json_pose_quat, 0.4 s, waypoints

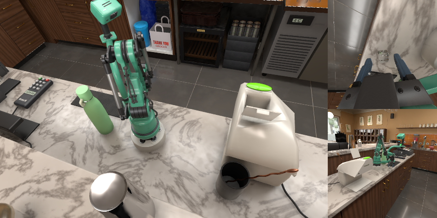R 44 181 33, -19 -7 -98, -16 -98 10, 52. Camera -41 -430 700, 18 60 -78, 91 -40 -10
{"arm": {"position": [0.044, 0.181, 0.033], "rotation": [0.045, 0.991, -0.084, -0.090], "gripper": 0.052}}

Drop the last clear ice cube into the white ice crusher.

{"arm": {"position": [0.044, 0.181, 0.025], "rotation": [0.046, 0.992, -0.080, -0.090]}}
